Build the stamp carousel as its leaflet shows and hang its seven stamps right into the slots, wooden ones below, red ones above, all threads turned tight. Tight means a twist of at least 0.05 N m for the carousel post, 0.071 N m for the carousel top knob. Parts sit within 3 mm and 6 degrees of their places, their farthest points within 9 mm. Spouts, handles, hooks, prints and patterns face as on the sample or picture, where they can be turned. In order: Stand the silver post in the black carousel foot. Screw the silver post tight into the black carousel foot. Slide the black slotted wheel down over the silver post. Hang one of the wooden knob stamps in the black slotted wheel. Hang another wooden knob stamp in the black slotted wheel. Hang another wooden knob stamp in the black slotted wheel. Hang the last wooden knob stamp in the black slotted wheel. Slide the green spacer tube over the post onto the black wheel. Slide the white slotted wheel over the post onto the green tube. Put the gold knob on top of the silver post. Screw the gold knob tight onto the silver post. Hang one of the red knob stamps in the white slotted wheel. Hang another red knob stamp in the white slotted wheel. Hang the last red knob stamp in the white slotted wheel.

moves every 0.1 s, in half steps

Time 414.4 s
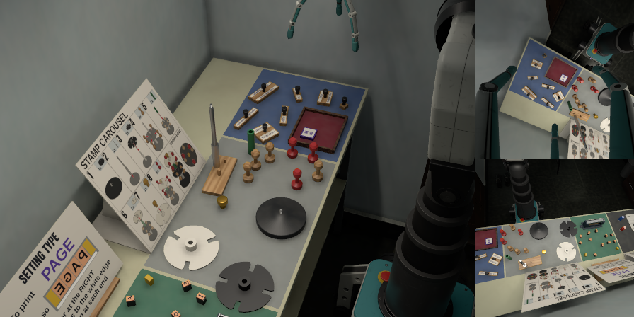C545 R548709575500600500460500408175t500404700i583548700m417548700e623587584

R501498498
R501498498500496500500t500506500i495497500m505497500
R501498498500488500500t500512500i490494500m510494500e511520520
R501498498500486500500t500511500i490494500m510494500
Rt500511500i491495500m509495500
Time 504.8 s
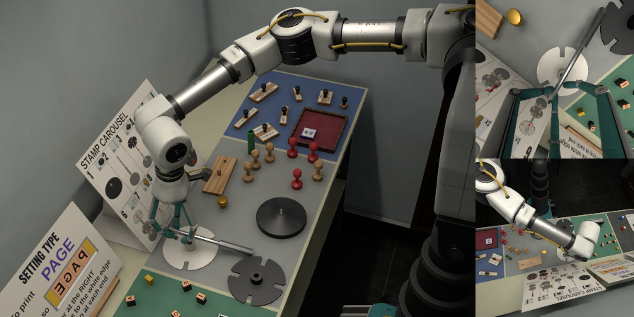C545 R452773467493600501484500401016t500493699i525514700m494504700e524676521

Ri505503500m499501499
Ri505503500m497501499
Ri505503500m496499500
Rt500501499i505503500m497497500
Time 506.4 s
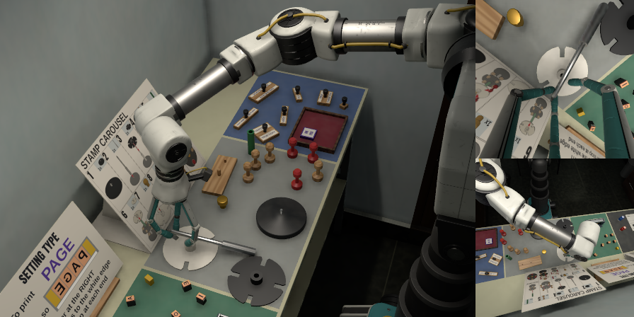C545 R452773467493600501484500401025t500494699i534520700m490504699e524676521

R504486499t500500499m501497500
R506482499501496496500m504499501
R508478498501494494500m505502501
R510474498501492494500t500500501m506503500
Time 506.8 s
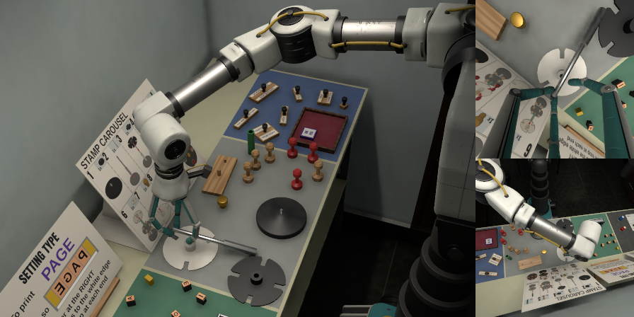C545 R453771467495600501486500401024t500494699i534520700m492504701e524675521

R512472497498492492500m505503499
R514472497499490494500m502501499
R514472499499488494500m498499499
R516470496499484496500m494497500
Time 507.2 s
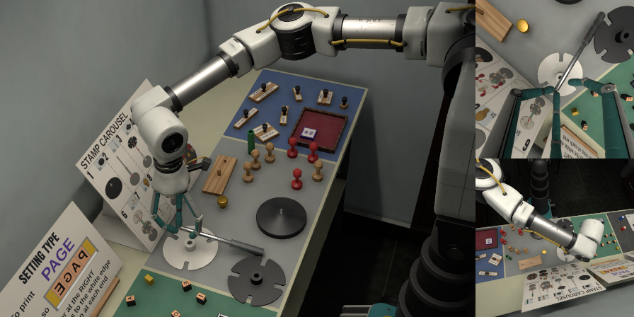C545 R454767467499600500491500400024t500493700i534520700m495507700e524674522

R518468496499482496500t500502499m494497499
R519466495501480498500m495496500
R521466495502478500500t500503498m499497499
R521466495500476500500t500501500m502499500
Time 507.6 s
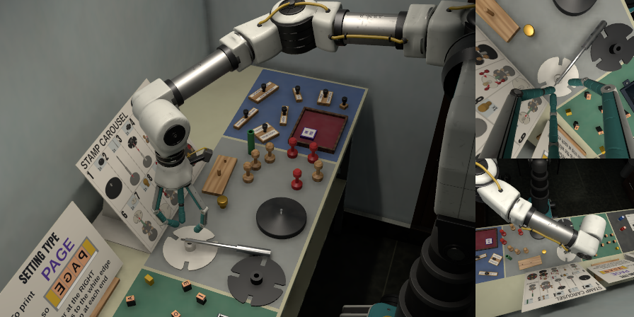C545 R457762467500600500501500400025t500495699i534520700m488502699e524671523

R523468495500476500500t500499501m504501500
R523468495500476500500t500498501m503502501
R525468494500476500500
R527470494500476500500m501501500
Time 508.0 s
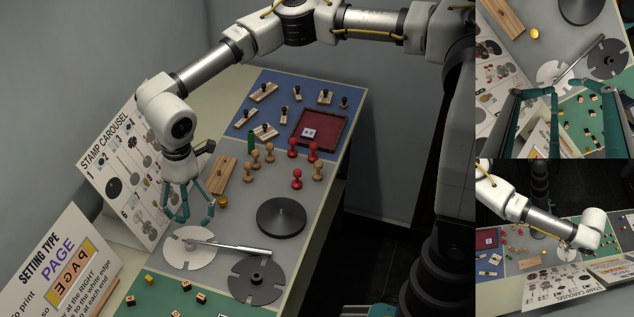C545 R460758467500600500513500401024t500494699i534520700m492504700e525668526

R529472493500478500500
R529472491500480500500
R529472491500482500500
R529474491500484498500e505480513
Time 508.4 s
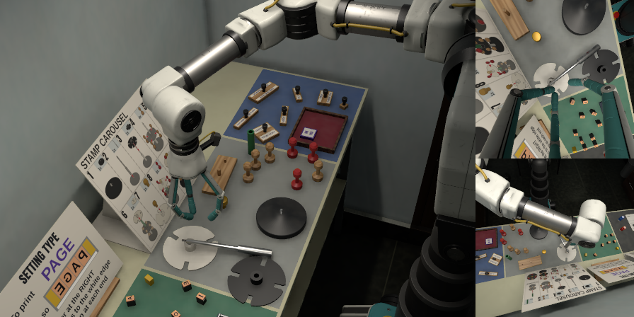C545 R465753466500600499526500403023t500494699i534520700m493504700e526666529

R527476494501486498500e505482511
R523480495501488498500
R519482494
R515488494500494500500
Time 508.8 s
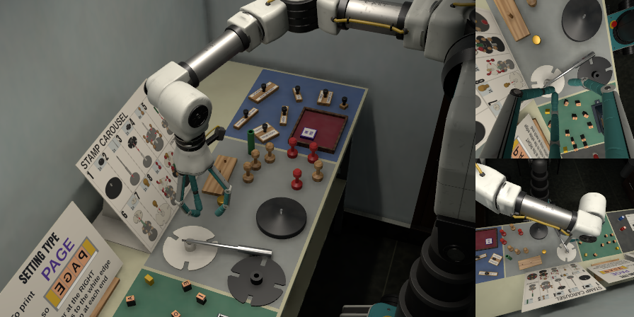C545 R468750465500600500532500405023t500494699i534520700m493504700e527663531

R511492495
R507494496
hold
hold
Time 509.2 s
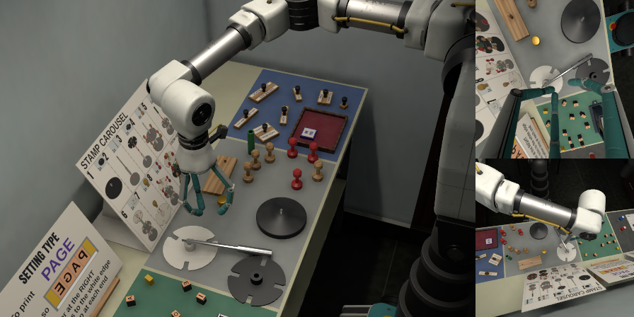C545 R470749465500600500534500406023t500494699i534520700m493504700e527662532

hold
Rt500497499m497502499
hold
Rm497502500
Rt500495500m495502500
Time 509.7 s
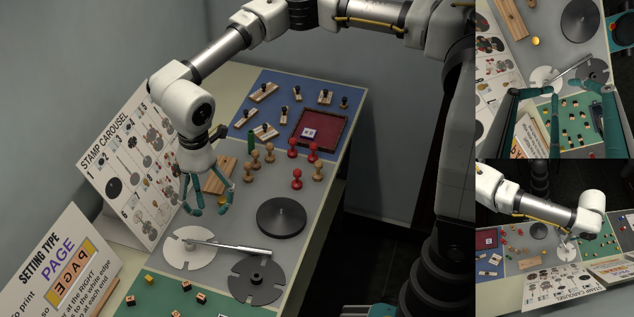C545 R470749465500600500534499406027t500491699i534520700m490506699e527662532

Rm495502501
Rt500495501m495503501
Rt500494501
Rt500494501m498501500
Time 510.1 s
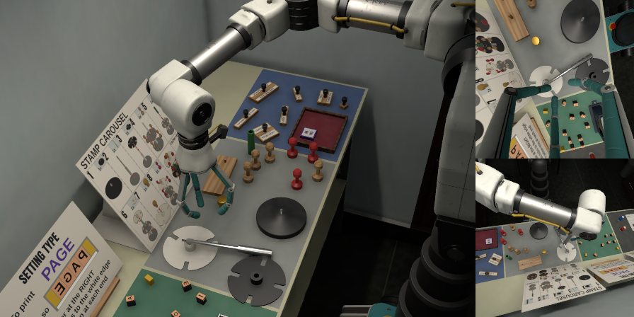C545 R470749465500600500534499406035t500485699i534520700m484509700e527662532

hold
hold
hold
R501502498500498498500
R503508497499498494500
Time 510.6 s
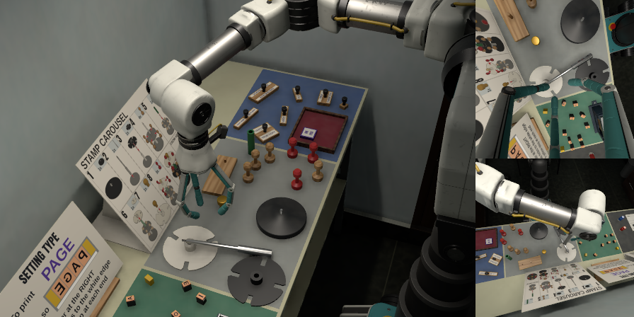C545 R470749465501600499534499406040t500480700i534520700m483509700e527662532

R505520495499498488500
R507530494498498482500
R509544494496498474500
R511554493497498468500
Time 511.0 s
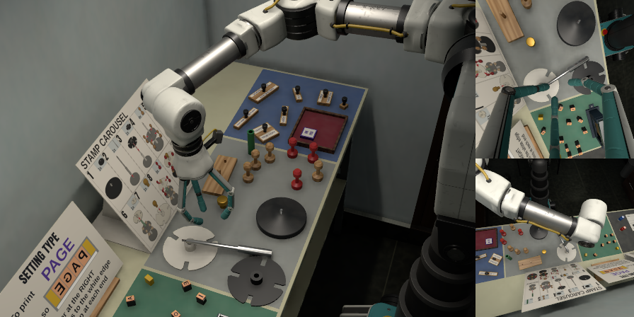C545 R472754464511599498535494406040t500480700i534520700m483509700e526666529

R513566493495498462500
R514572491494498458500
R515574492492496459500
R515572492493496461500
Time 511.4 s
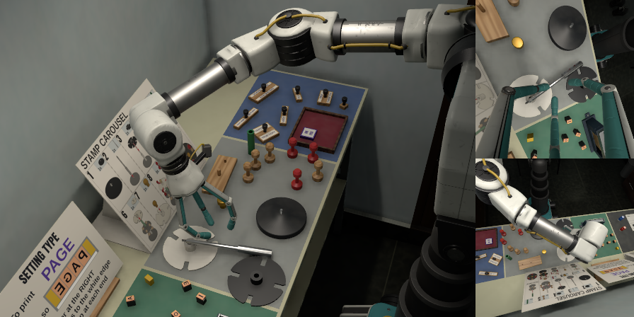C545 R475764463531595496534485407040t500480700i534520700m483509700e523676519

R515562492494498466500
R513552493496498472500
R511536495497498480500
R507524496499498486500
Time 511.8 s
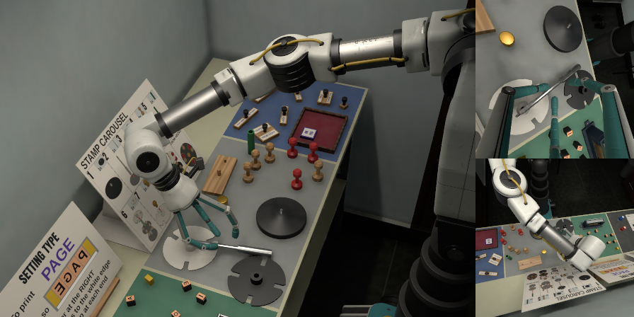C545 R478773463547588493531476408040t500480700i534520700m483509700e521684507

R505514497
R503506497499500496500
hold
hold
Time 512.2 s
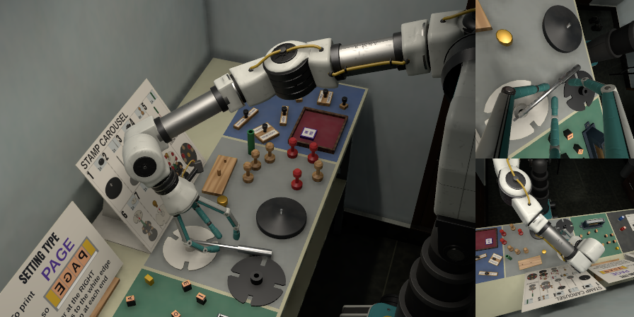C545 R478775462550586493531475408040t500480700i534520700m483509700e520686503

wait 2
R502500500
R502502500
R502508500
R501514498
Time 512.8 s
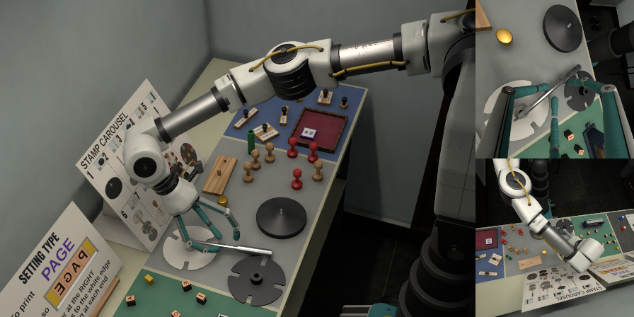C545 R478775463550587493531475408040t500480700i534520700m483509700e521686503

R501518498
R501522498
R501522498
R500520500
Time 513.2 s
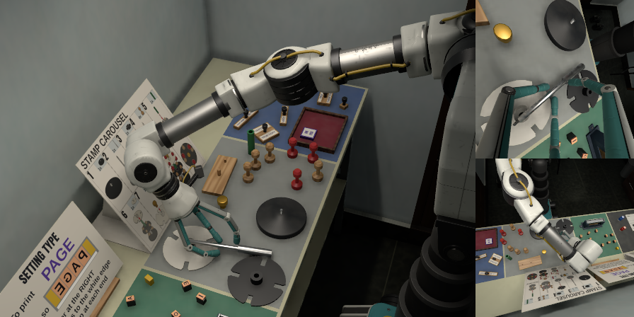C545 R478779463550586493531475408040t500480700i534520700m483509700e521688501

R500514498
R501510498502502500500
hold
hold
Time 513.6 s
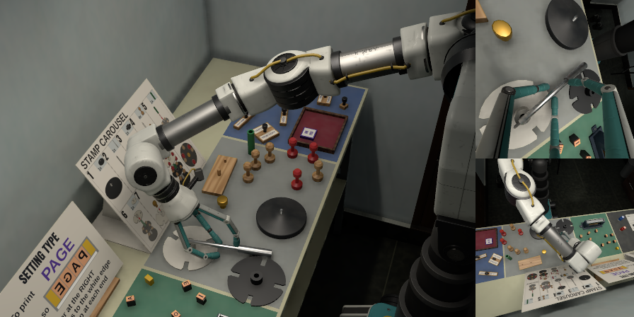C545 R478781462550586493530475408040t500480700i534520700m483509700e521689500

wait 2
Rt500502501m502499501
hold
Rt500502501m502499501
Rt500504500m503498500
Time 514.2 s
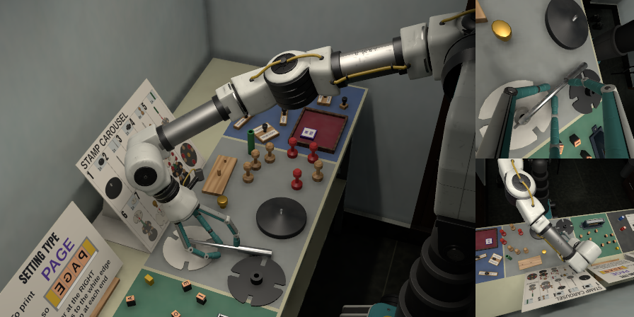C545 R478781462550586493530475408037t500482701i534520700m485509701e521689499

Rt500504500m504498500
Rt500505500m504498500
Rt500505500m504498500
Rt500505499m504498499
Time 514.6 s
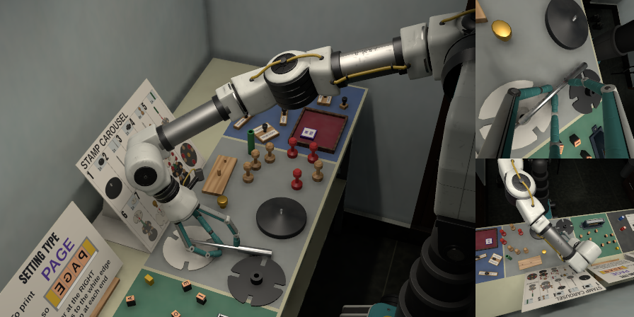C545 R478781462550586493530475408029t500488701i534520700m490506701e521689499

Rt500505499m505497499
hold
Rt500505499
Rt500505498m503498499
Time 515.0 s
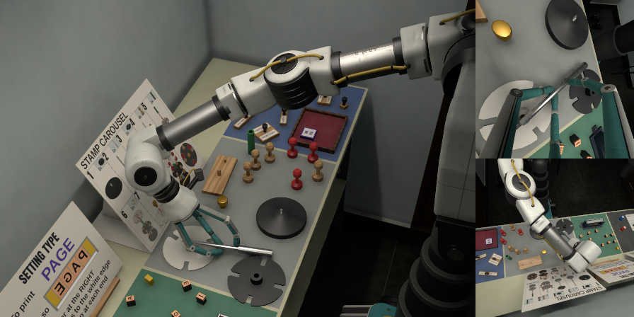C545 R478781463550586493530475408024t500493700i534520700m493504700e521689499

Rt500505498m505497498
Rt500503499
Rt500501499m505497498
Rt500499500
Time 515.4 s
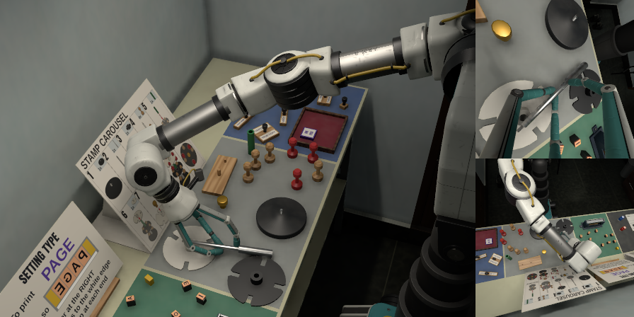C545 R478781462550586493530475408021t500495699i534520700m494504700e521689499

Rt500498500m504497498
R502496500m499500500
hold
Rt500501500m500501500
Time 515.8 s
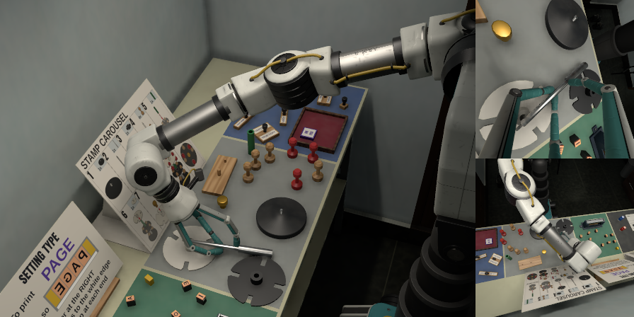C545 R478781463550586493530475408023t500493699i534520700m493503700e521689500

hold
Rm503500499
Rm504499499
Rm505499498
Rm505498498
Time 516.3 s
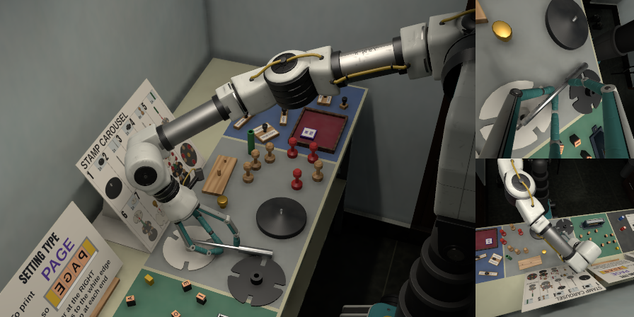C545 R478781463550586493530475408022t500493699i534520700m495504700e521689500

hold
Rm503498499
Rm500499500
hold
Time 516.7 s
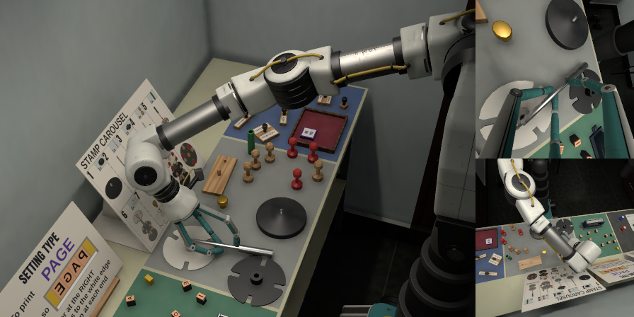C545 R478781463550586493530475408022t500493699i534520700m495503699e521689500

R503496497m499500500
hold
R503492497m501500499
R503488497m502499499
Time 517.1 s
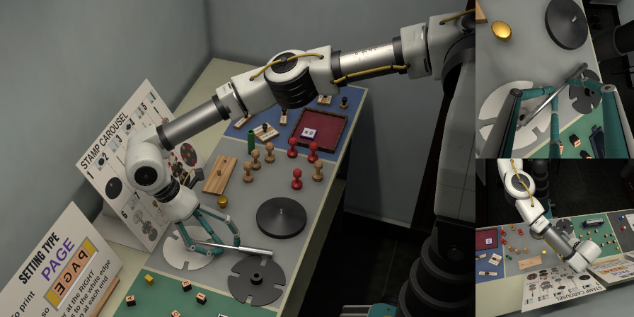C545 R478781463550586493530475408023t500493699i534520700m493504700e521689500

R503486497m503499499
R503484497m504498499
R503486497m505498499
R504486499
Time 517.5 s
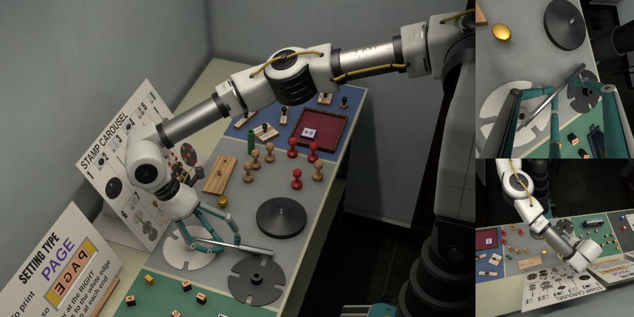C545 R479779462550586493530475408022t500493699i534520700m495503700e521688501

Rm502499499
Rm500500499
hold
R501496498
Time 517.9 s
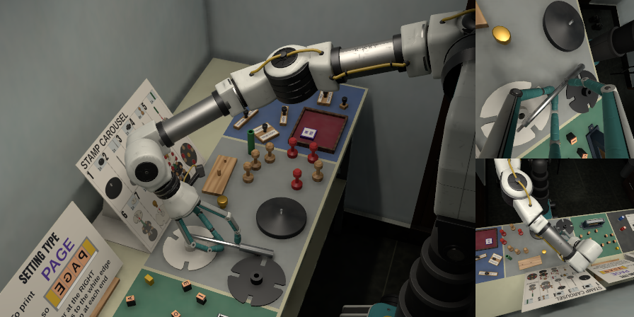C545 R479778463550586493530475408023t500493699i534520700m494503699e521688502

Rm501500500
Rm502499500
hold
Ri496498500m499500500
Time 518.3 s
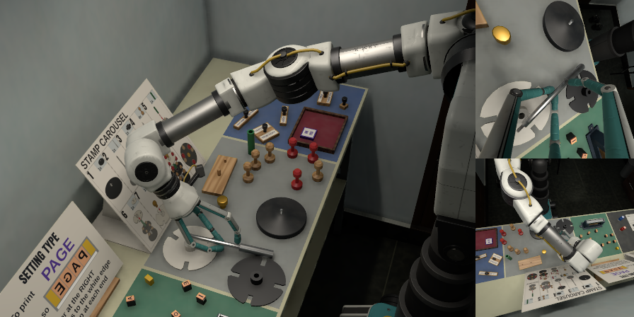C545 R479778463550586493530475408023t500493699i534520700m494503700e521688502

Rt500501500i497498501m502499499
Rt500502500i497498501
Ri497498500m504499498
Rt500502500i496498500m505499498
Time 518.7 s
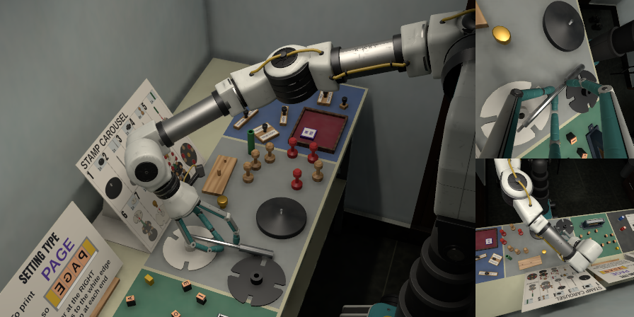C545 R479778463550586493530475408020t500494700i531518701m493504700e521688502

Rt500501500i496498500m505498498
Rt500500499i496498500m502499499
Ri496498500m501499500
Ri496498500m500499500
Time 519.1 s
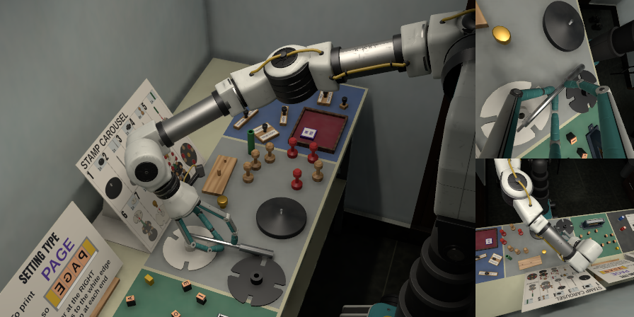C545 R479778462550586493530475408015t500494699i525515700m494504700e521688502

Ri496498500
Rt500500501i496498500
Ri496497500m502499499
Rt500502500i496497499m504499498
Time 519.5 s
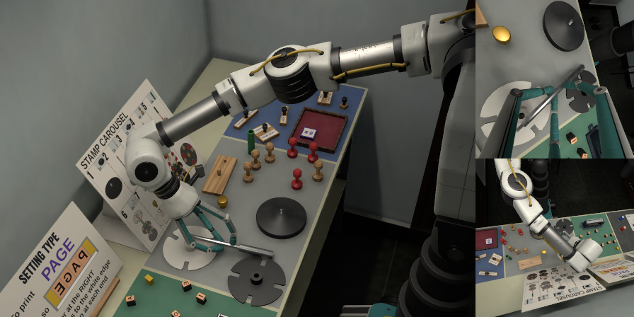C545 R479778463550586493530475408014t500493700i522513701m493503700e521688502

Rm505499498
Rt500503499m507500498
Rt500503498m507501498
R501496498
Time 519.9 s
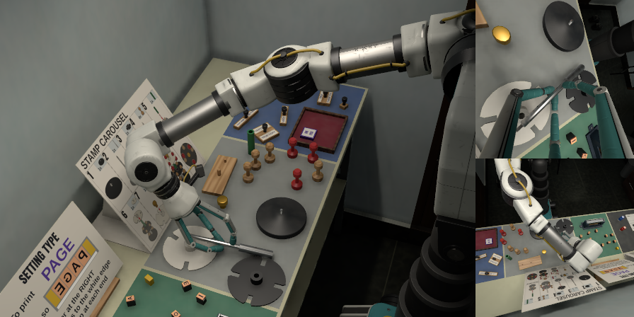C545 R479778463550586493530475408014t500494700i523513701m494504700e521688502

R503494497
R503490497
R504486499
R506482499
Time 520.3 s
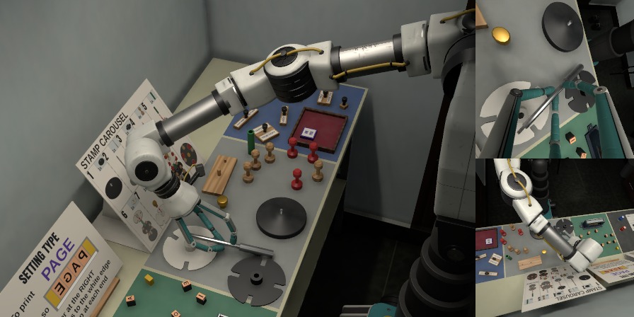C545 R479777462550586493530475408013t500494699i523513700m494505700e521687503

R508478498
R509476496
R509476496t500499501m500497500
R509476496m499495500
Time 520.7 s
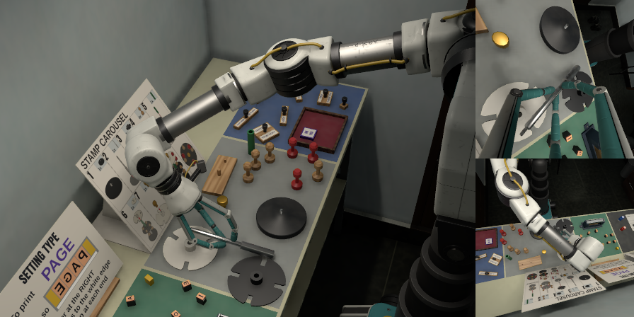C545 R480774462550586493530475408012t500494699i521511700m495505699e521686506

R510478498m500495500
R507480496
R507482496t500502500m504499499
R505486497t500503499m505501498
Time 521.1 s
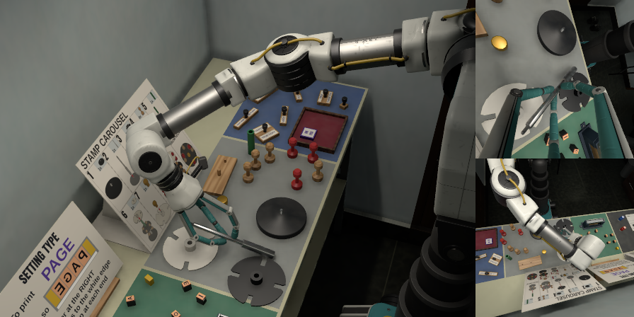C545 R481771462550587493530475408012t500492700i519510700m493501700e521684508

hold
R504494499t500500499m501501499
hold
hold
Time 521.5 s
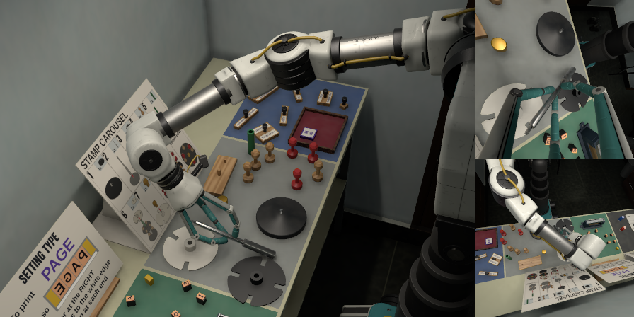C545 R481770462550586493530475408011t500493699i519510700m494504700e521684509

Rt500501500
Rm502499500
Rt500502501m503498500
hold
Rt500502500m504498499
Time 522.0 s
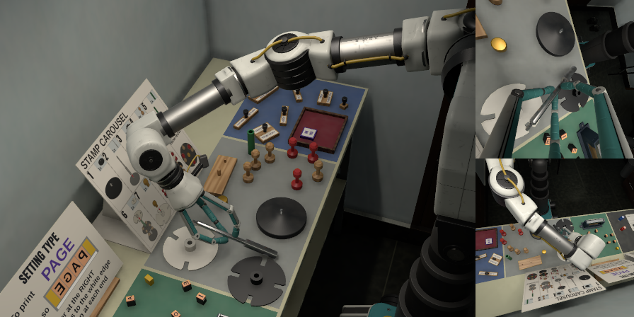C545 R482770462550586493530475408010t500494701i519510700m495503700e521684509

Rt500502499m503498498
R501496498t500501499m501499498
R503494497t500500499
R503492497m500499499
R503488497
R505486497t500501499m501500500
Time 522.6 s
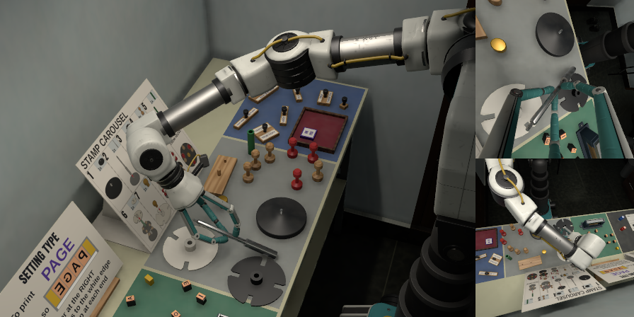C545 R482769462550586493530475408011t500493700i519510700m494503699e521683509

R505484497m502500500
R505482497t500502499
R505482497m503500500
R507482496t500502500m503499500
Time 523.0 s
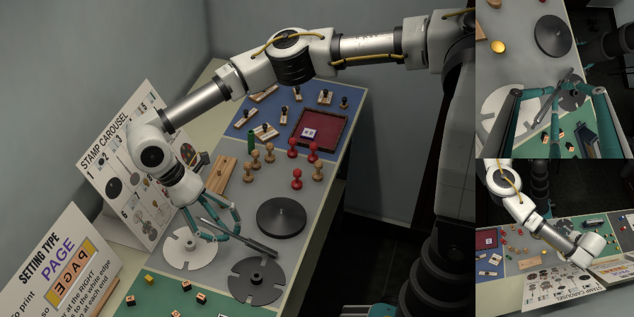C545 R482768462550586493530475408010t500494699i519510700m494504700e521682511

R508482498
R508482498
R508484498t500499500m499499499
R507484496
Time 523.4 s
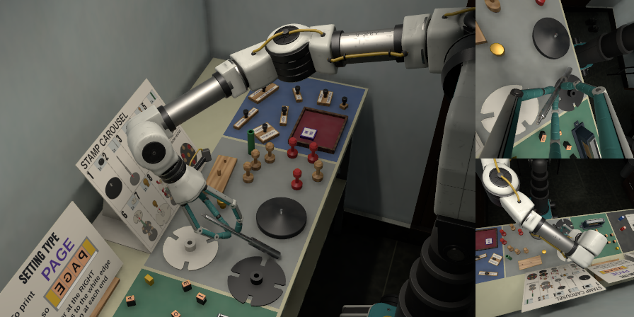C545 R483765462550586493530475408010t500494700i519510700m495504700e522681512

R507486496
Rt500501500m500499499
Rt500502499m501499499
Rt500503499m502499499
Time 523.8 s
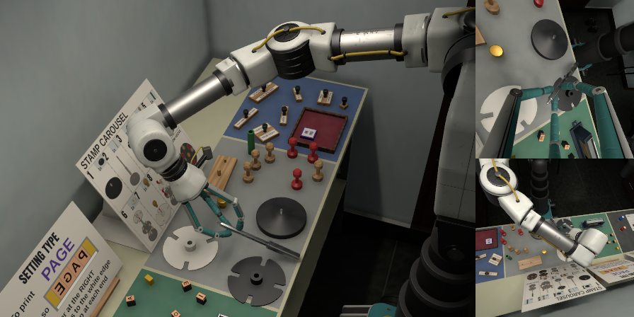C545 R484763462550586493530475408011t500493700i519510700m494503699e522680513

R501496498t500504499
Rt500502500m502499500
Rt500500501m501499500
Rt500499500m501499500
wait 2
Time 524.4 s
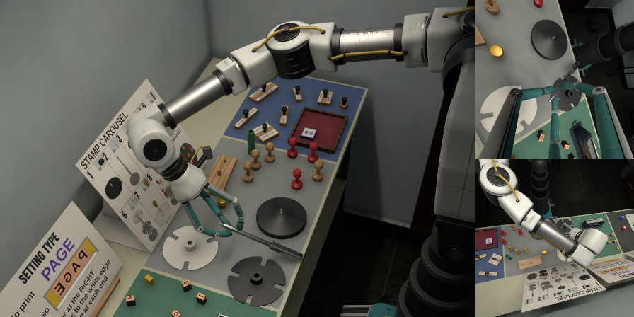C545 R484763462550586493530475408011t500493700i519510700m494503700e522680513

Rm502499500
R501498498500500502500m503499500
Rm503499499
R502500500501500504500
R502500500501500506500m502500498
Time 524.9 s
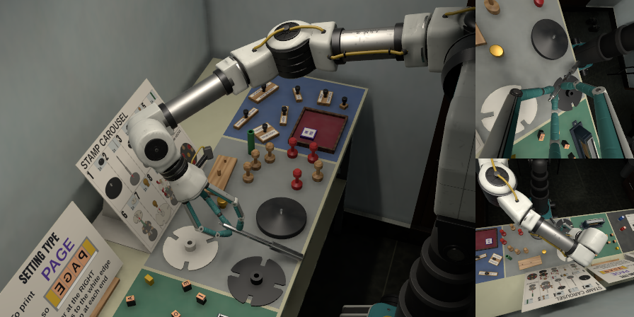C545 R484763462549587493530476408010t500493700i519510700m495503700e522680514

R500500498502500508500
R500500498502500510500m501500499
R500500498501500512500i498499500
R500502498501500512500t500502500
